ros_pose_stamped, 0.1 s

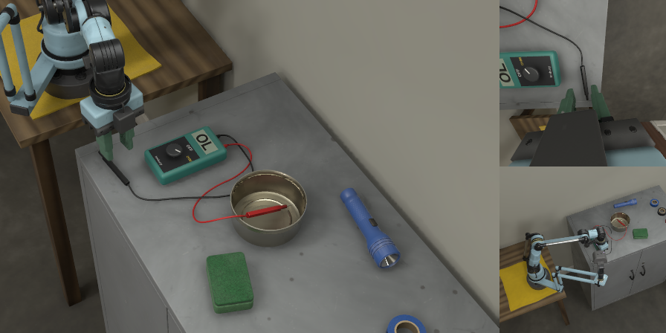R 243 -345 973, 0 -1 -100, -59 -81 1, 32. Camera 647 -1229 2062, -12 63 -76, 97 24 5
pose: {position: {x: 0.2434, y: -0.3455, z: 0.9727}, orientation: {x: 0.951, y: -0.308, z: 0.000, w: 0.004}}
gripper: {position: 0.0316}

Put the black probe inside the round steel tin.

pose: {position: {x: 0.2346, y: -0.3451, z: 0.9560}, orientation: {x: 0.947, y: -0.322, z: -0.002, w: 0.001}}
gripper: {position: 0.0322}
